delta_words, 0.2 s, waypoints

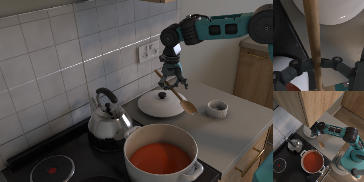R 113 506 875, -1 100 3, 90 0 44, 5, tips 0 -12 107, 19 73 119, 0 7 109, -19 65 122. Camera 693, -3 50 86, 100 5 0

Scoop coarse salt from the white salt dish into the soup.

R left 28 down 2 near 38 tipaway 1 cw 3 tipleft 1 close 5t500515490i500502499m500475479r500500500
